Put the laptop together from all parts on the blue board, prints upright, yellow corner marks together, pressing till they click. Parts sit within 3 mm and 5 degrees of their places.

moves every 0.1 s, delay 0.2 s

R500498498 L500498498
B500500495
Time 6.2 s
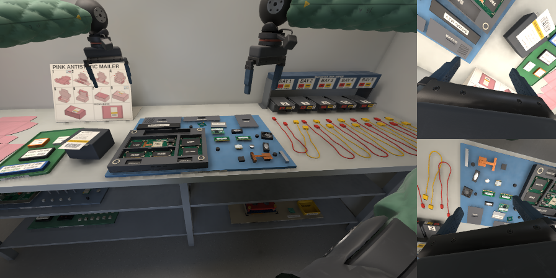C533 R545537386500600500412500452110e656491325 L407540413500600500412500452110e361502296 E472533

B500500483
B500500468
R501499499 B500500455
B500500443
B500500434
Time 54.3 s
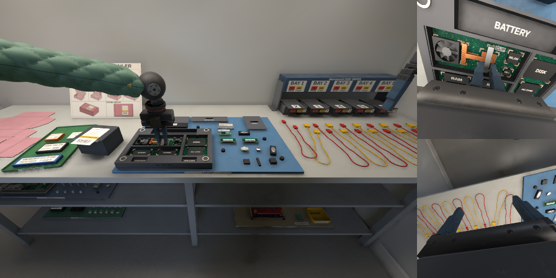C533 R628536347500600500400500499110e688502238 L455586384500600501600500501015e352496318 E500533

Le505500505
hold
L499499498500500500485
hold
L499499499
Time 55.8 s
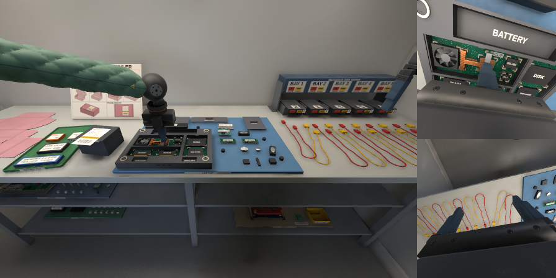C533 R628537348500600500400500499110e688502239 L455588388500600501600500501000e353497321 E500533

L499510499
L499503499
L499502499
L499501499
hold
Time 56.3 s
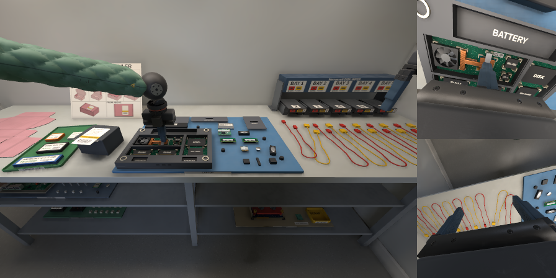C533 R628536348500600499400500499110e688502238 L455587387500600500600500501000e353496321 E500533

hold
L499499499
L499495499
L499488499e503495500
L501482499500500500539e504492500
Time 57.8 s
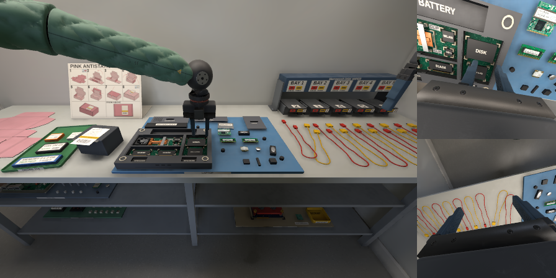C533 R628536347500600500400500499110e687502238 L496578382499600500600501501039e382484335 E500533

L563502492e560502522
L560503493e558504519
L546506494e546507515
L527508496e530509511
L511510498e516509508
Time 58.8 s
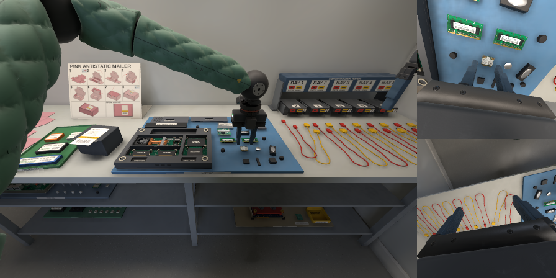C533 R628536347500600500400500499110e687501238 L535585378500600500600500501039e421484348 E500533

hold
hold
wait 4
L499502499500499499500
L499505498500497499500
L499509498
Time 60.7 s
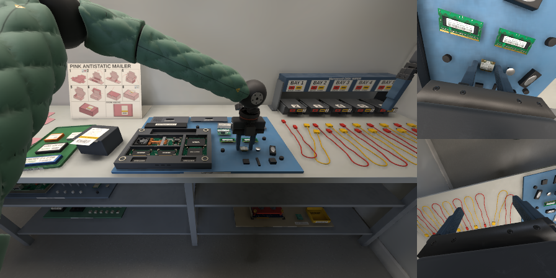C533 R628536347500600500400500499110e687502237 L536591378500600500600500503039e422487350 E500533

hold
L499499499500500500497
hold
L499499499500500500497
hold
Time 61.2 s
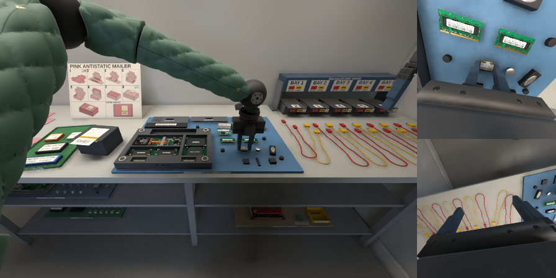C533 R628536347500600500400500499110e687502237 L536591378500600500600500503030e422487350 E500533

L500498499500500500497
hold
L499499499501500500497
L499499499501500500497
L499498499500500500497
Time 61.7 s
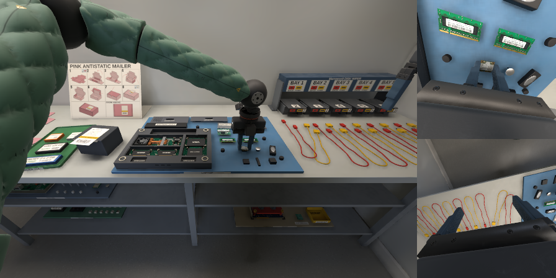C533 R628536347500600500400500499110e687502237 L536591378500600500600500503028e422487350 E500533

L499498499500500500497
L499499499500500499497
L499499499500500499497
L499498499500500500497
L499494499
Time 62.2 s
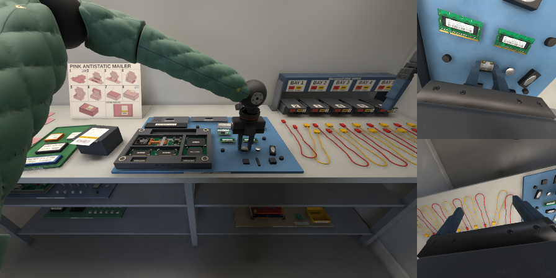C533 R628536347500600500400500499110e687502238 L536591378500600500600499503028e422487350 E500533

L499488499
L499479499
L498472499
L491475500
L481483502
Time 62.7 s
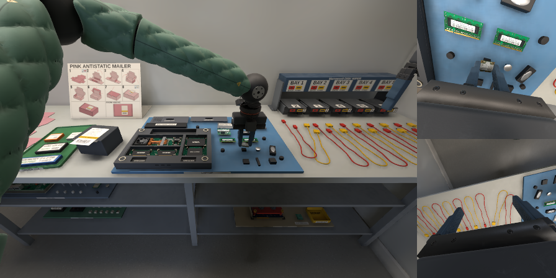C533 R628536347500600500400500499110e687502237 L536585378500600500600500503028e421485349 E500533

L464489506e473500494
L451493509500501500500e462502492
L444494510e457505491
L443496510e456507490
L445498509e459509489
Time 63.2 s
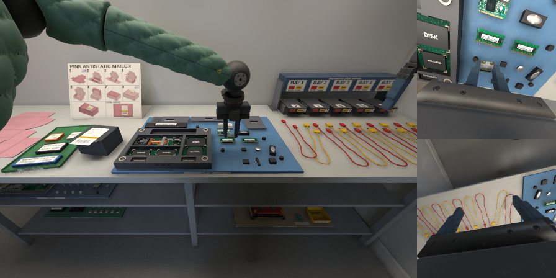C533 R628536347500600500400500499110e687502238 L518578381501600500600499502028e407482344 E500533

L444499510500501501497e459510487
L445499510e460511487
L444500509500501500500e461512486
L444502509e462513484
L446504509500501500497e465515485
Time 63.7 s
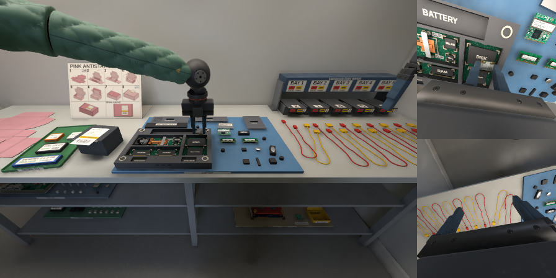C533 R628536347500600500400500499110e687502238 L489578387500600500600500501028e381486335 E500533

L461505507e477513492
L476508504500500501497e489510498
L489510501500500501497e498508503
L497509500500500500497e503506506
L499506499500500500497
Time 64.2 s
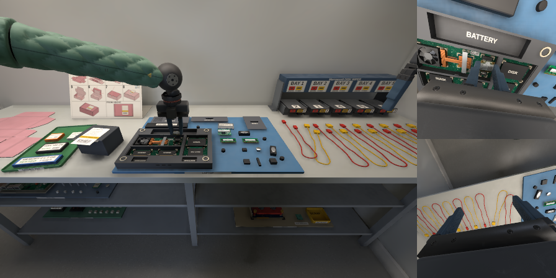C533 R628536347500600500400500499110e688502238 L468582391500600500600500500028e364491327 E500533

L499504498500500500497
L499502499
hold
hold
hold
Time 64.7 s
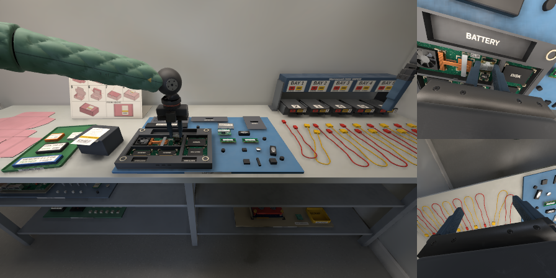C533 R628536347500600500400500499110e688502238 L467585391500600500600500500028e364493328 E500533

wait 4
L500501498500500500504
L500504498
L500505498
L499503499
L499502499
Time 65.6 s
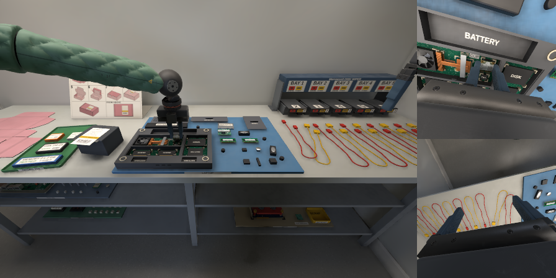C533 R628536347500600500400500499110e688502238 L468587391500600500600500500028e364493328 E500533

L500501499
L500500499
L499499499501500500490
hold
L499499499500500500510
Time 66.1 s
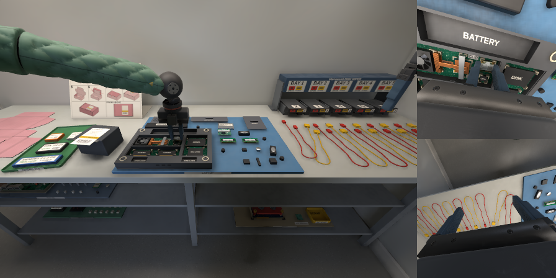C533 R628536347500600500400500499110e688502238 L468588391500600500600500500028e364494329 E500533

L499499500500500500504
hold
L501496499
L500494499
L496494499
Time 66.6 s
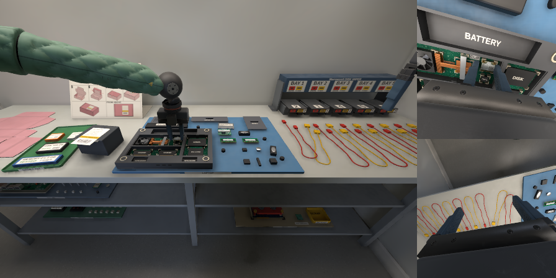C533 R628536347500600500400500499110e688502238 L468588391500600500600500500031e364494328 E500533

L493496498
L493498498
hold
hold
L500499499500500500468
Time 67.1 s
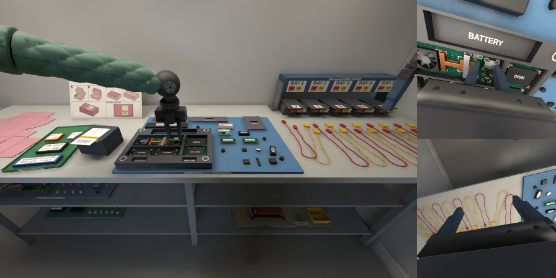C533 R628536347500600500400500499110e688502238 L466587391500600500600500500032e362494327 E500533

L500499499
hold
hold
hold
hold
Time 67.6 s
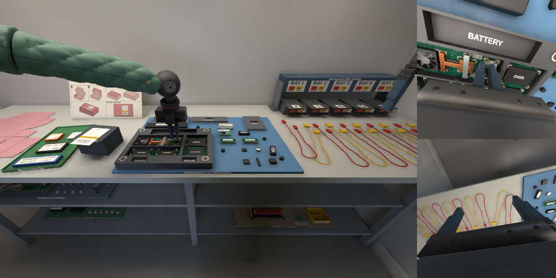C533 R628536347500600500400500499110e688502238 L466587391500600500600500500000e362494327 E500533

hold
L499501499
L499503499
L499503499
L499501499
L501501499
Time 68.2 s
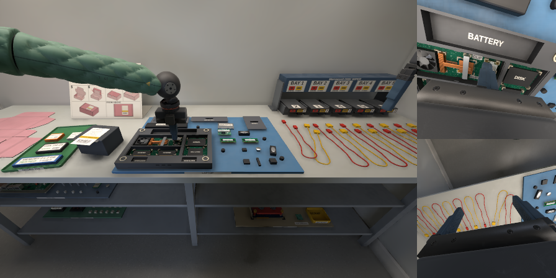C533 R628536347500600500400500499110e688502238 L466588391500600500600500500000e362495327 E500533

L503501499
L505501499
L507501499
L508501499
L506501499
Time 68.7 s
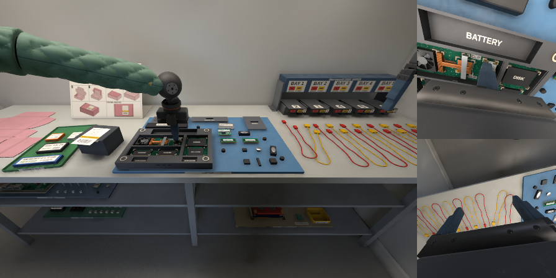C533 R628536347500600500400500499110e688502238 L467588391500600500600500500000e364494328 E500533

L503505499
L501508499
L500512499
L500515499
L500517499e505507507
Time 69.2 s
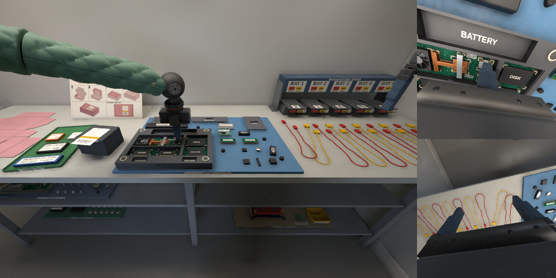C533 R628536347500600500400500499110e688503238 L469588391499600501600501500000e365494330 E500533

L501517500
hold
L501516500
L501509499
L501503499
